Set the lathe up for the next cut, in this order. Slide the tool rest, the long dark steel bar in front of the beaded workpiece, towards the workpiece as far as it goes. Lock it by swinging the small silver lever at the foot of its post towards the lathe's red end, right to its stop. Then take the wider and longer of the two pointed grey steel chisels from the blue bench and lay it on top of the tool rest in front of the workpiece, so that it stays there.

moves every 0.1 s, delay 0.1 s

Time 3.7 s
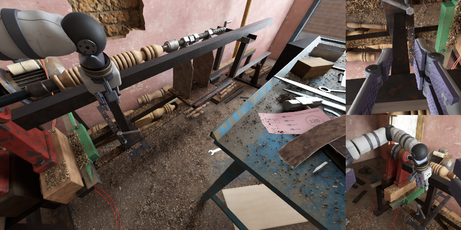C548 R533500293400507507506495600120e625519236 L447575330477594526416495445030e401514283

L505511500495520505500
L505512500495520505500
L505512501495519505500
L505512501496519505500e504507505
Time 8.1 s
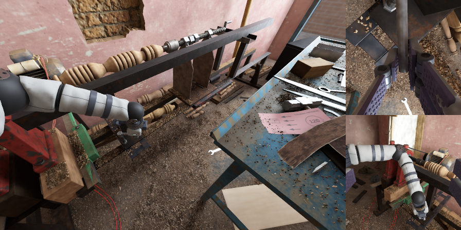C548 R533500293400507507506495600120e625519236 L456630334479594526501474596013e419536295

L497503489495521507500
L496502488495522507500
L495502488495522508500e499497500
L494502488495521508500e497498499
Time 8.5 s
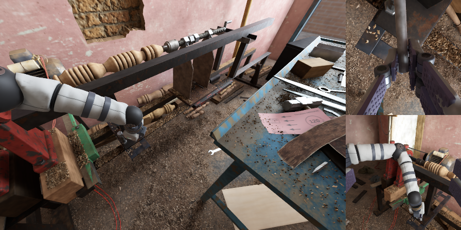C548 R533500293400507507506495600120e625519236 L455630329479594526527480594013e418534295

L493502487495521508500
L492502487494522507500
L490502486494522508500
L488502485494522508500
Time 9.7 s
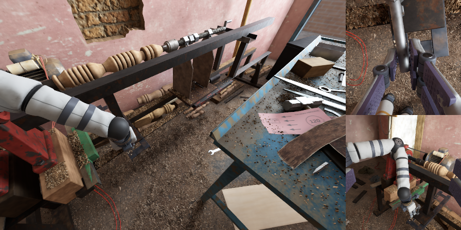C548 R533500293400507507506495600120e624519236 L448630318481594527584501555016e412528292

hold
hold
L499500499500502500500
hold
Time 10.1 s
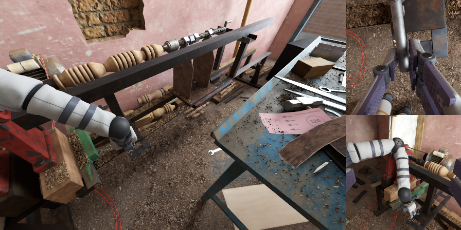C548 R533500293400507507506495600120e625519236 L449630318481594527582500557015e413528292

R502502502500501498460 L499500500500500500530
R508507509500504494460 L498501502500496501500
R514513517500507490460 L498502503501493501500
R519518523501510487500 L498502503501494501500
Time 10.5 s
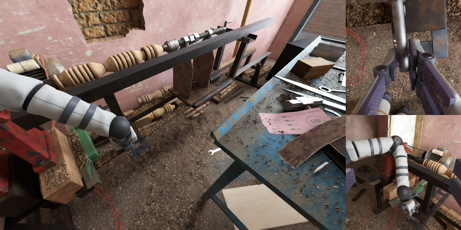C548 R534501294401510509508495600120e625519236 L449630318480594526580500560014e414528293

R521520526501511485460 L499498502501497500500
R522521527501512484460e499498502 L503487497500499500500e497494498
R523520527501512483460e499498504 L506474493e494485496
R523521527500512483468e499499506 L506465490499500499500e490478493
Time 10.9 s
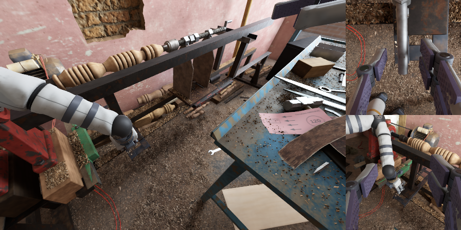C548 R542508304406528522520491598062e625518235 L449628318478594526576500565045e414528293

R523521527500512484500 L503462487497500497500e487474489
R524521527501512484500 L499459484494500496500e478472483
R524521527501512483500 L496461484493500495500
R523520526501512483500 L495468486493500495500
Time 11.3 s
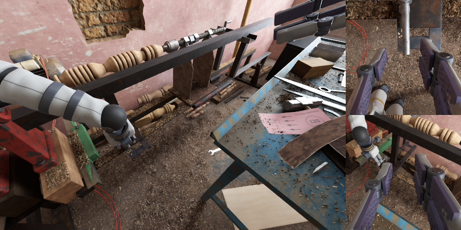C548 R551517315419546536533485593030e624517238 L450614314481595523576500565045e409519289

R524522527500512483500 L496479490494500496500
R524520527501512484500 L498489495
R524520527501512483500
R523520526501512483500 L500500499
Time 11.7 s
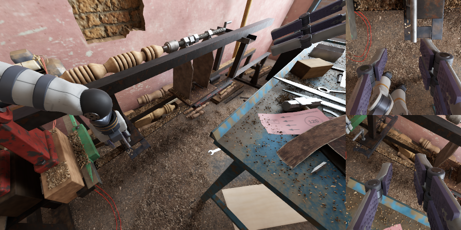C548 R561526325437562547542476587030e623514241 L449605310486598517576500564045e402514283

R524520526501512483500e494494511
R524520526501512484500
R524520526501512484500
R524519526501512483500
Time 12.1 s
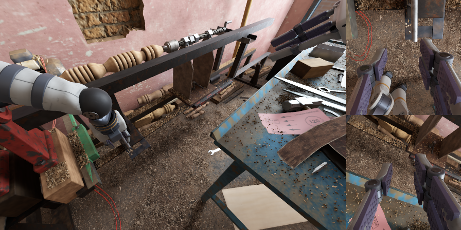C548 R570533335459572556549466580030e620511244 L449605310486598516576500565045e402514283

R524520526501512483500
R524520526501512484500
R524519526502512484500
R524519526502512483500
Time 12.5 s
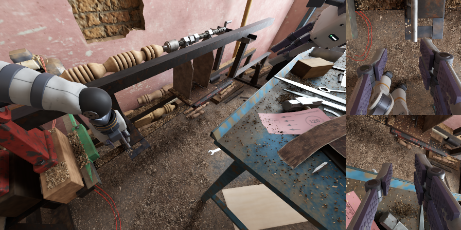C548 R579541345485578561552454572030e616507250 L449605310486598516576500565045e402513283

R524520526501512483500
R524520526501512483500
R527521525501512484500e483502525
R531523524502512484500e484505524
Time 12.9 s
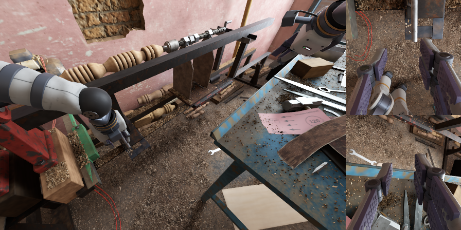C548 R589548356512578562551442563030e610504259 L449605310486598516576500565045e402513283

R536527520501510485500e487509521
R541527514501508488500
R543528505501505492500
R538521500
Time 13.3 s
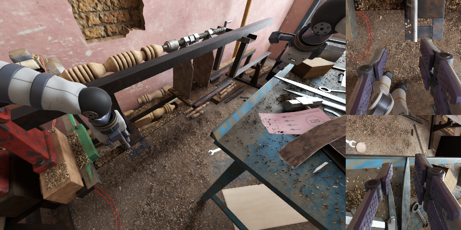C548 R603558363535573559548432556030e605507266 L449604309486598516576500565045e402513282

R528517497
R515509497500500500500
hold
hold
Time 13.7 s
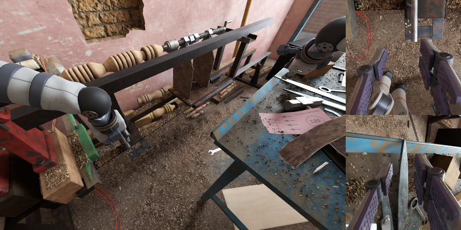C548 R614564363538571559546430554030e608511265 L449604310486598516576500565045e402513282

hold
R514509499501501500500
R528518498501501499500
R539526498501502499500
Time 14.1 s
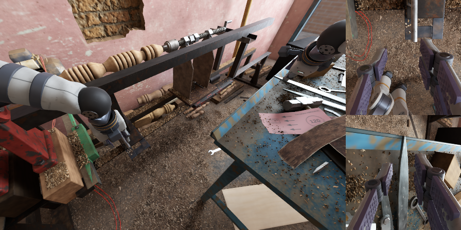C548 R618566363539571559547430554030e609511264 L449604310486598516576500565045e402513282

R538526500
R529524505
R518519508
R507510508
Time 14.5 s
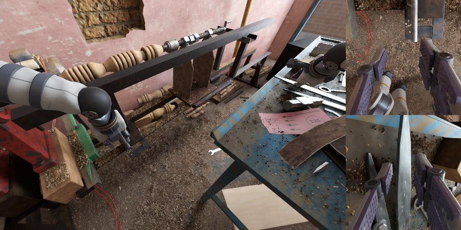C548 R630576364540570559547429553030e611517264 L449604310486598516576500565045e402513282

hold
hold
R499500500501500500470
hold
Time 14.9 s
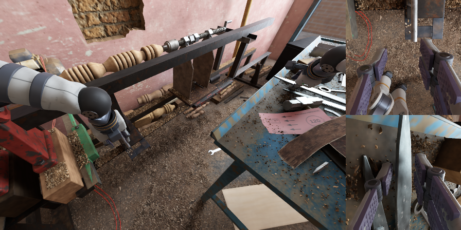C548 R632578365540570559547429553030e610519266 L449604310486598516576500565045e402513282

hold
hold
hold
hold
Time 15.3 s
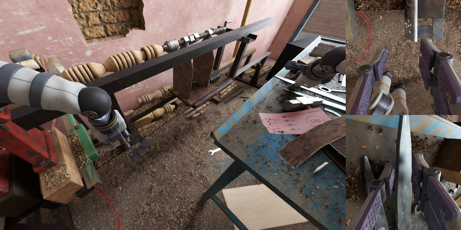C548 R631578365540570560547429552013e610519266 L449604310486598516576500565045e402513282

hold
hold
R500504499
R499496497
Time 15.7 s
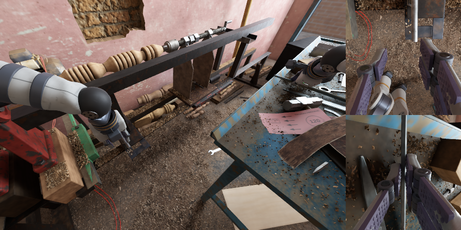C548 R632576366541569560546428552006e610518266 L449604310486598516576500565045e402513283

R497486495
R497473495e504490491
R496466496e503489492
R496469496
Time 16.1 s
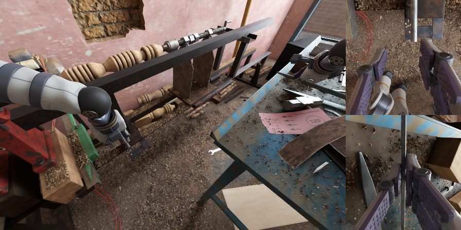C548 R631570364539570560548429552006e611516264 L449604310486598516576500565045e402513282

R497475497
R498485498
hold
hold
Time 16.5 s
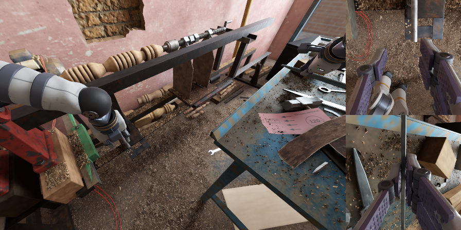C548 R630563363539570560548429552006e612513262 L449604310486598516576500565045e402513283

R500499500499500498500
R500499500
hold
hold
R484496499502496498500
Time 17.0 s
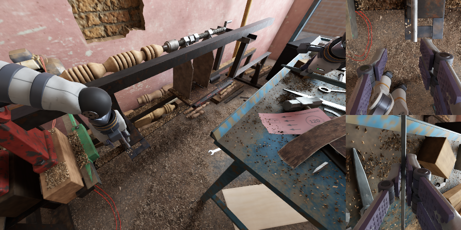C548 R630563363540570559547429552006e611513262 L449604310486598516576500565045e402513282

R466493498504491498500
R450489498505486499500
R444489498505484500500
R441489498506483500500e506501491
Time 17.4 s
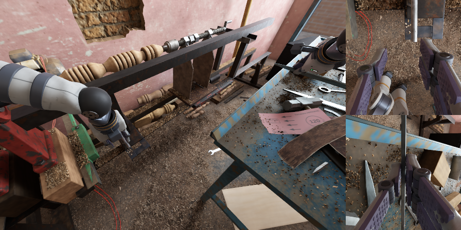C548 R619560362534566566541426553006e613511259 L449604310486598516576500565045e402513282

R440490498507483500500
R439491498507483500500e504508498
R439492498507483500500
R439494497507483500500e501511504
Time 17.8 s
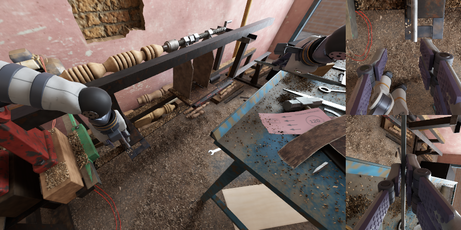C548 R596556362518560578530421554006e615512256 L449604310486598516576500565045e402513282

R439494497507482500500e500512506
R439496497507482499500e499516509
R439496498507482499500e498520512
R438498497508482500500e496525514 Le499501500
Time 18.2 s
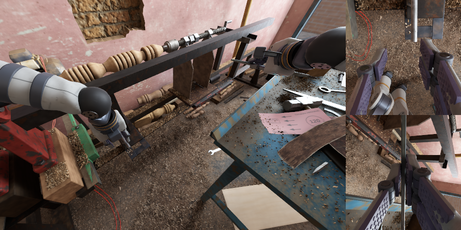C548 R572554361499552585518416552006e615517259 L449604310486598516576500565045e402513282

R439497497508483500500e494526515
R438498496508482500500e491529517
R439499497508483500500e489531518
R439500497508483500500e486534519
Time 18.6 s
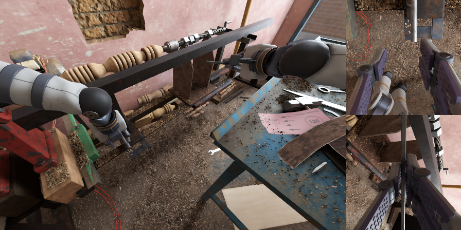C548 R549554360478544587506411546006e612527265 L449605310486598516576500565045e402514283

R440499496508483500500e482534519
R439499496508483499500e478536519
R440499496508483500500e475533518
R439499496508483500500e473527518
